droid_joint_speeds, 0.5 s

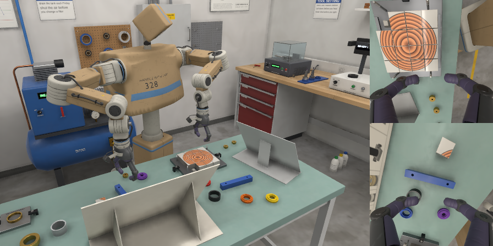R joints 103 66 -118 113 -72 -2 -45, 316 -421 96, 0 1 -100, -100 -1 0, 46, tips 0 -32 130, 0 31 131. L joints 95 -6 -109 84 -71 7 161, 353 30 98, 0 0 -100, -94 34 0, 47, tips 0 32 130, 0 -31 131. Torso joints 614. Base. Camera 1073 -914 728, -60 68 -41, 75 66 -1

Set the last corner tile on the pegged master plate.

[0.05, 0.55, 0.05, -0.30, -0.14, 0.01, -0.11, 0.63, 0.000, 0.000, 0.000, 0.000, 0.000, 0.000, 0.00, 0.00, 0.00, 0.00, 0.00, 0.00, -0.01, 0.63, 0.000, 0.000, 0.000, 0.000, 0.000, 0.000, 0.000, 0.000, 0.000, 0.000]
